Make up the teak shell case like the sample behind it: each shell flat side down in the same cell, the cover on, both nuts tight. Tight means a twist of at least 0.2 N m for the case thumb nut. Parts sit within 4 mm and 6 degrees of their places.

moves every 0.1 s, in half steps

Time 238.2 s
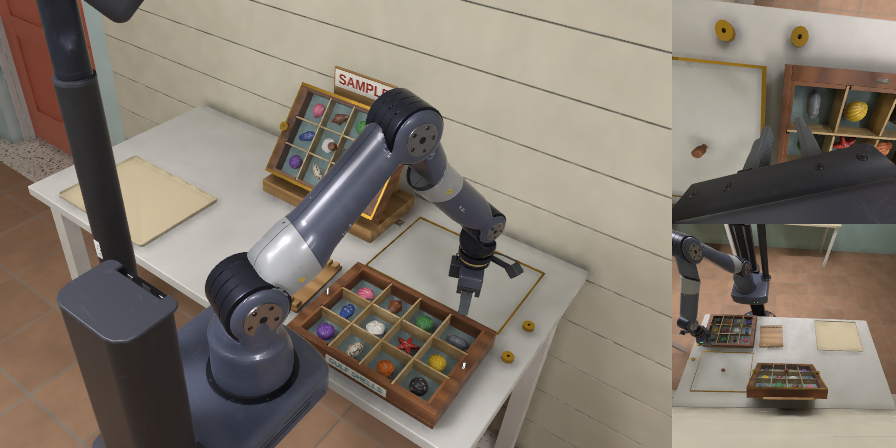C538 R575742492500600501470501404033e529618465

R490500445498538500500
R491504449498534500500
R493508456500530500500
R495516470500520500500
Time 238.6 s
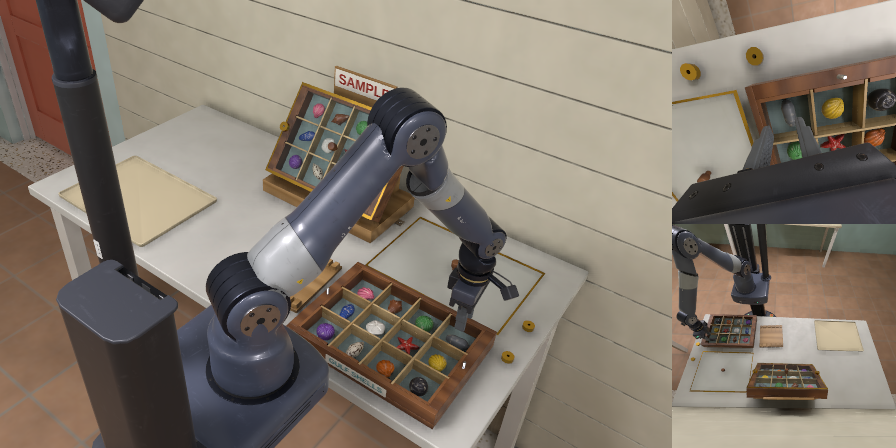C538 R574743481500600500447500415033e530616460

R497520486500508500500
R497516495500502500500
hold
R500498500
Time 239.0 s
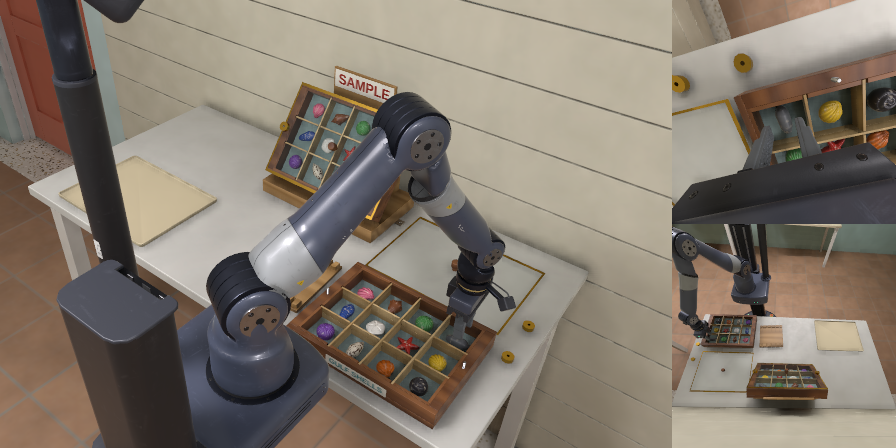C538 R573747480500600501443500418033e531617460

hold
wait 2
R498518500
R497540503498498500500
R495550503
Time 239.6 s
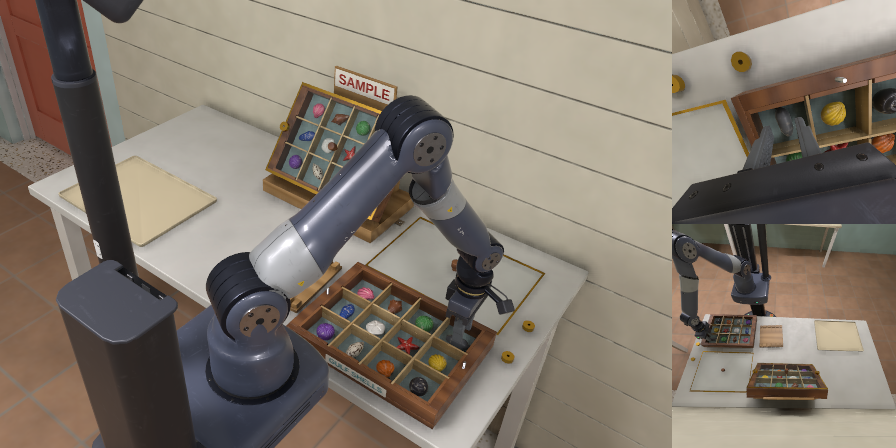C538 R573751480500600500444500417033e533620461

R495544503
R496526501
hold
hold
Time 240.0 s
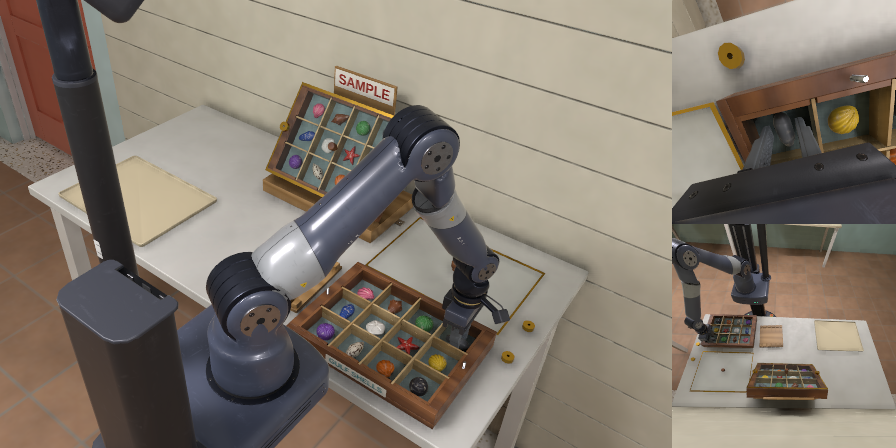C538 R573757481500600500444499417033e536624463

R500498500500500500485
hold
hold
hold
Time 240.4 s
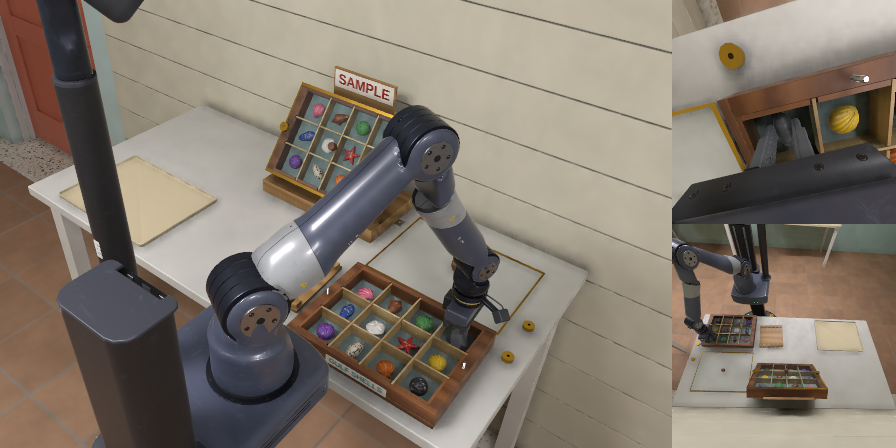C538 R573757481500600499444499417023e536624463

hold
R498496499
R498494499
R494494501
R493498504
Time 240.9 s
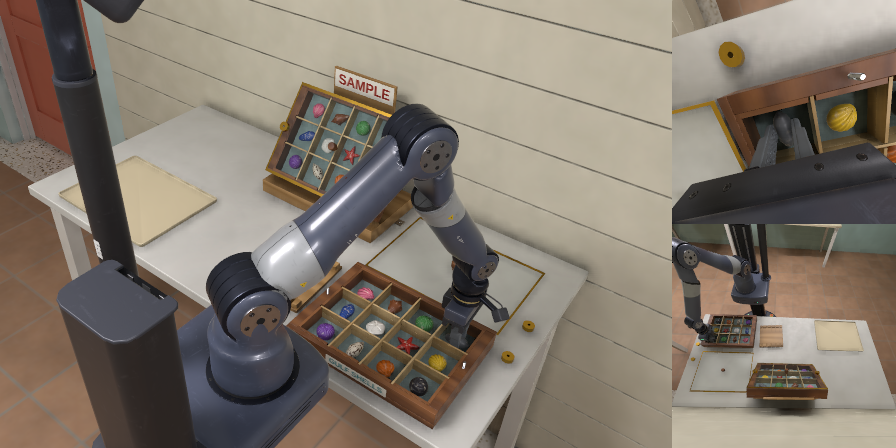C538 R572756481500600499444499417023e535624463

R495502503
R496506501500500500510
R498504499500500500506
hold
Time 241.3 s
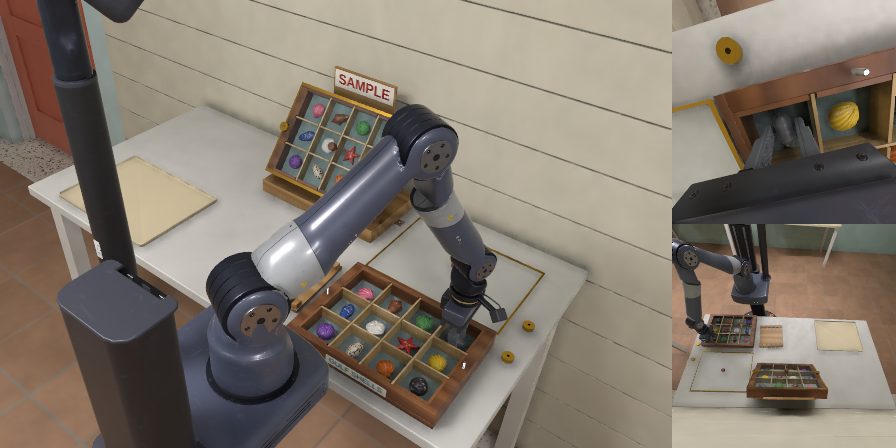C538 R572757481500600499444499417029e535624464

hold
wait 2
R500480500
R500458500
R498432500500498500500
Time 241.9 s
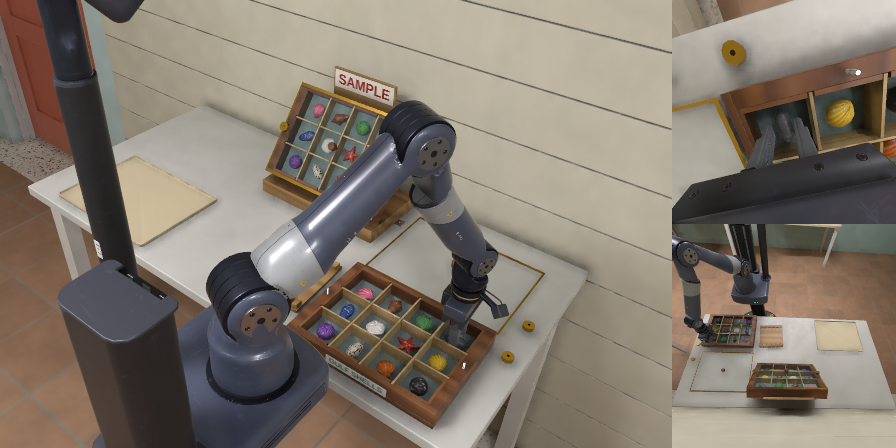C538 R572753481500600499444499417029e534621463

R499418504500494502516
R503432520500484500500
R505458536500474500500
R507482546500468500500
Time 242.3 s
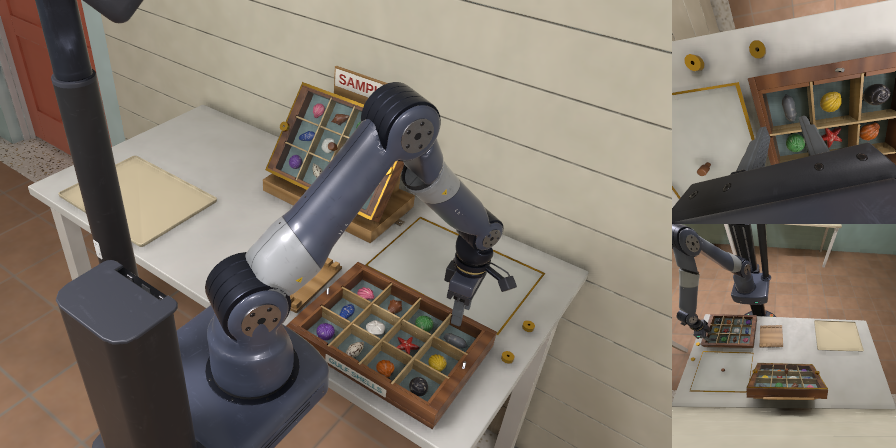C538 R572739485500600499454499411045e527614462

R509494551500464500500
R509500551500464500500
R507500552500462500500
R507500552500462502500
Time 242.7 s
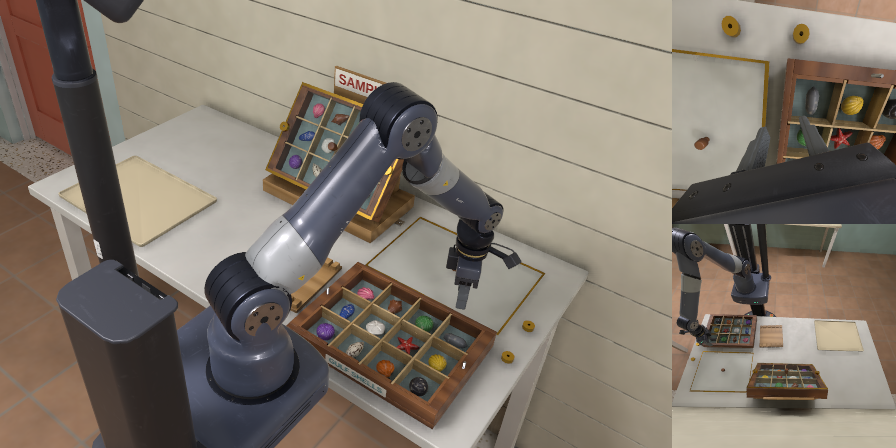C538 R574739497499600499480499402045e527617468

R509498551500462500500
R509498551502462500500
R509498551502464500500
R509500551500464500500
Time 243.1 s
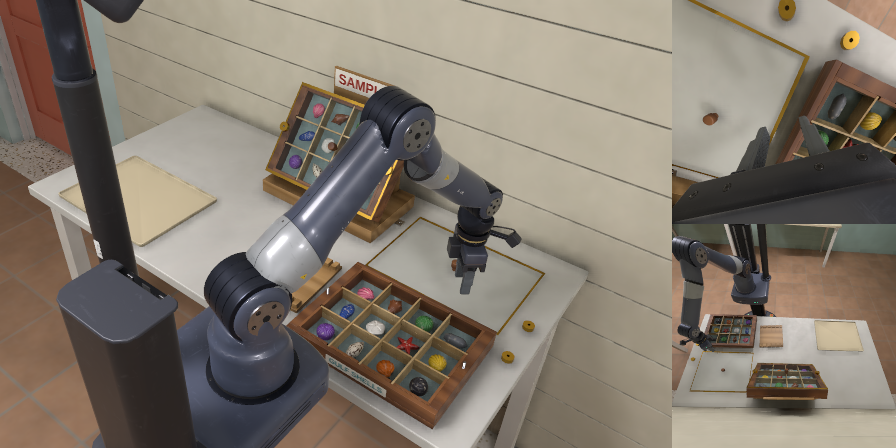C538 R576739508499600499508499400045e527621473

R509500551500462500500
R507498552500462500500
R506498550502464500500
R508498550502464500500
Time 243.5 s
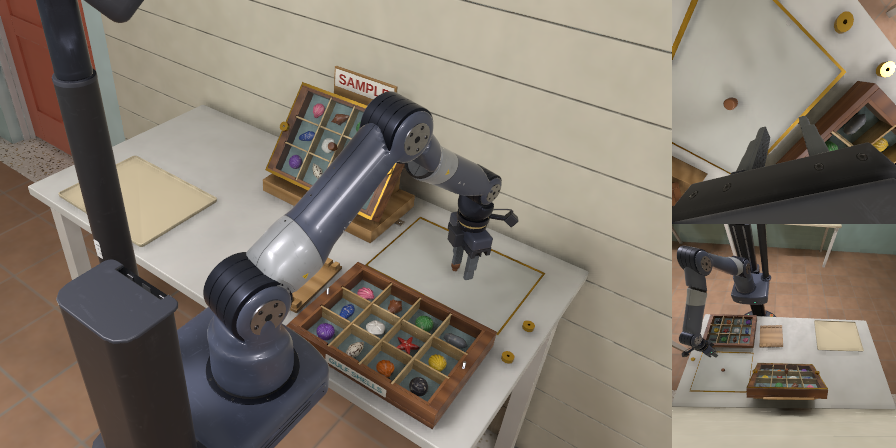C538 R578739520499600499535499406045e528626479

R509498551500462500500
R509498551500462500500
R507498552500464500500
R508498550502464500500
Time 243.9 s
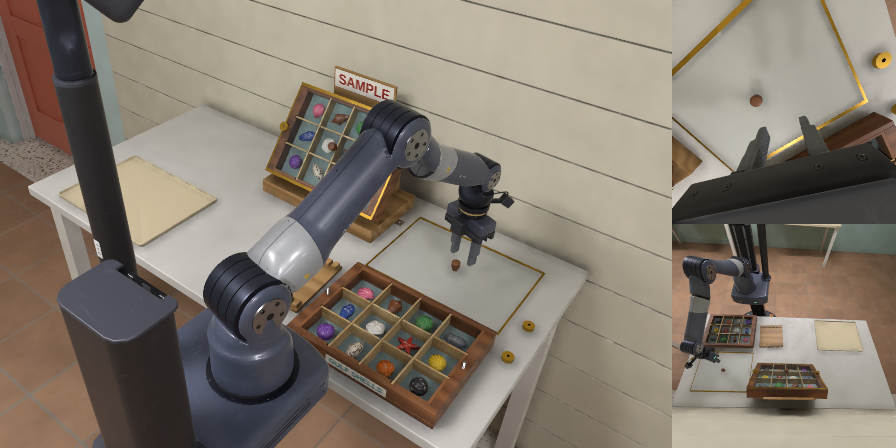C538 R580739531499600499560500420045e528633485

R508500550502464500500
R507504544500468500500
R505508536500472500500
R503514522502484500500
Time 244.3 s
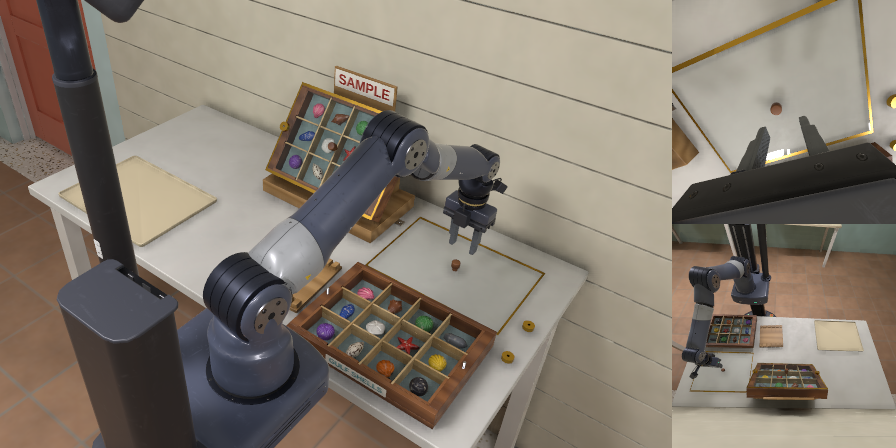C538 R582740541499600499578500437045e529641490

R500514508502494500500
R500508500
hold
hold
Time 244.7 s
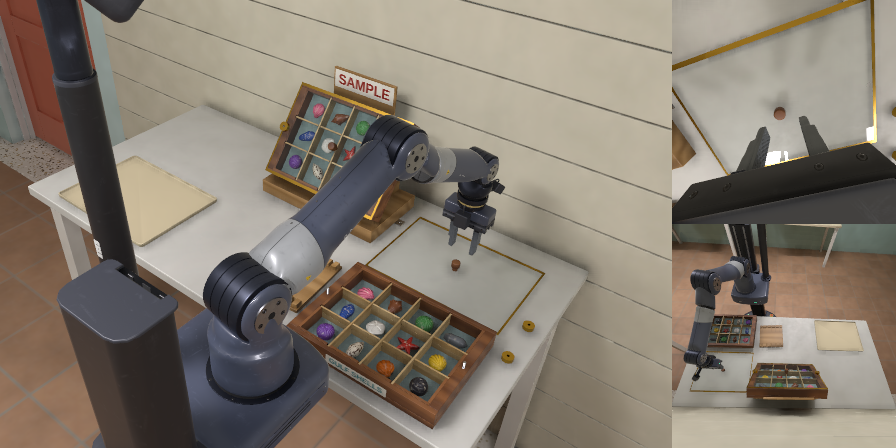C538 R582742542499600500579500439045e530642491

hold
R496518501500500500493
R493540506
R491564506
R495572503
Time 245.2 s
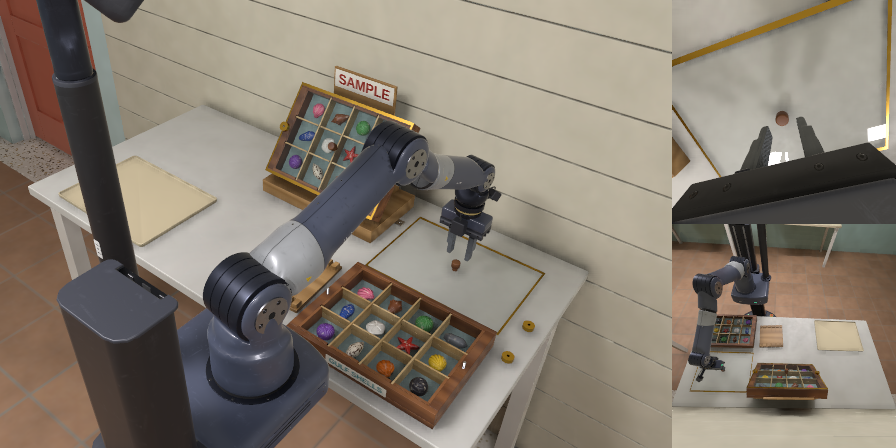C538 R581750543499600499579500439038e530647493

R498560500
R500538500
R498516499
R498504499
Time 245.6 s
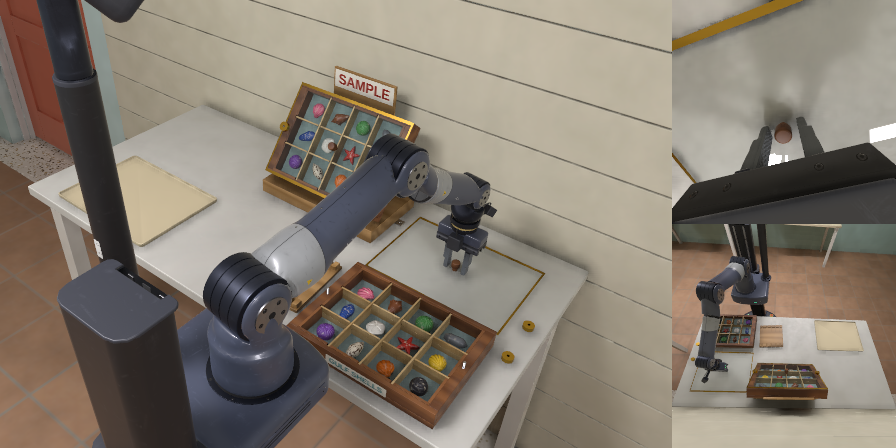C538 R581760544499600499579500439038e532654494

hold
R500498498500500500474
hold
hold
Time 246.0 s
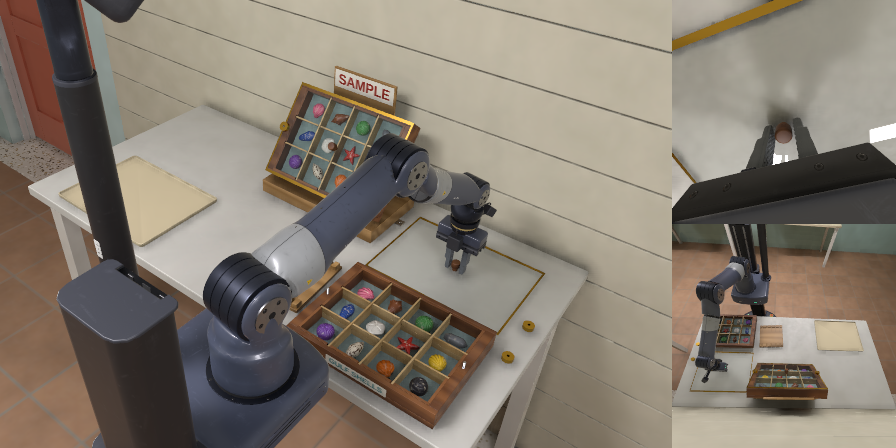C538 R581760544499600499579500439023e532654494

hold
hold
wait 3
R500478498
R500454498
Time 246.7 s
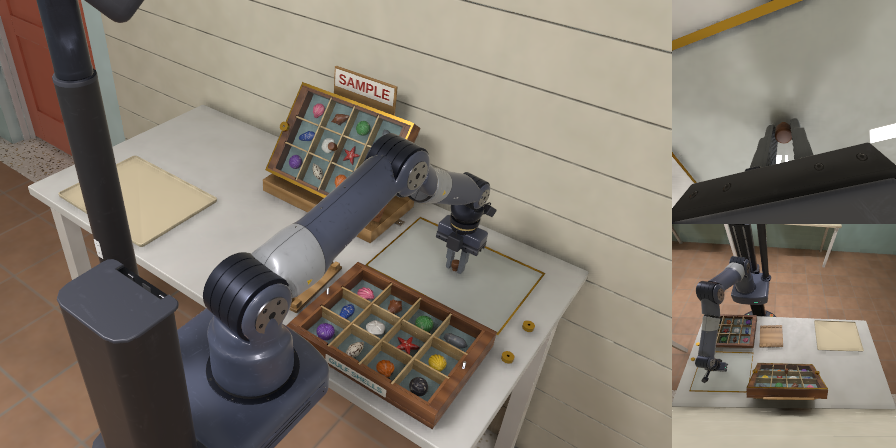C538 R581759543499600499579500439021e531653494

R500420500
R497400495
R486408479
R471436458
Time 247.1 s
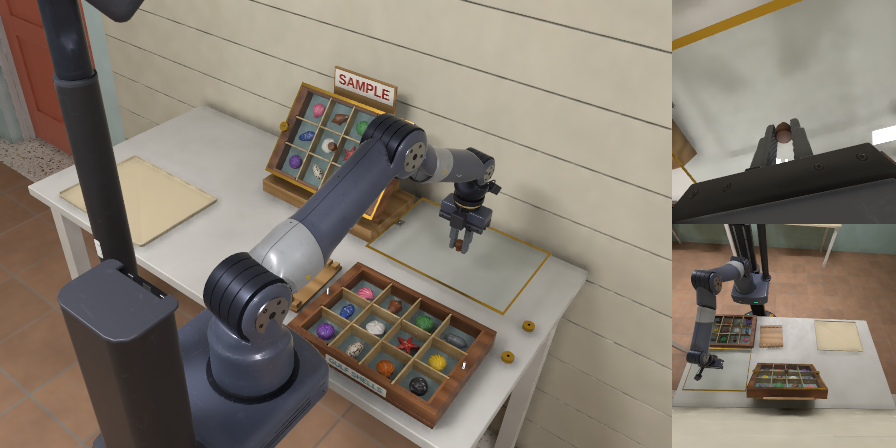C538 R580741542499600499579500439021e528640490

R453466435
R441484418
R434494407
R432496408
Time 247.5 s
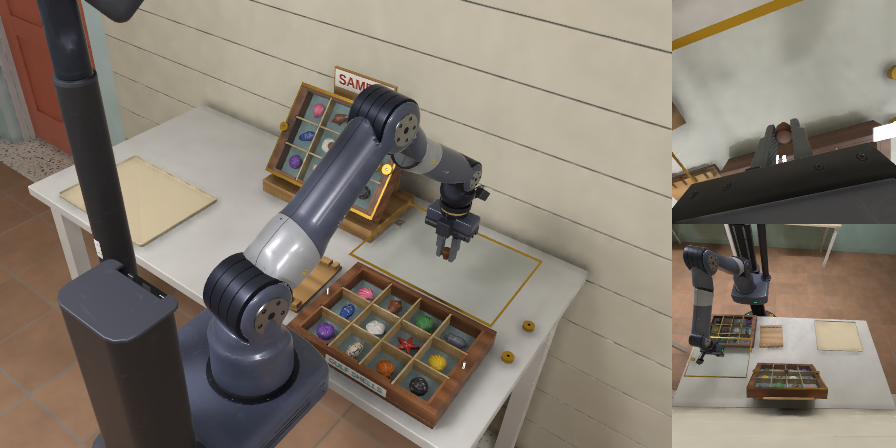C538 R568737526500600500579500439021e522623482

R432496410
R432496408498498500500
R434496407
R434496409
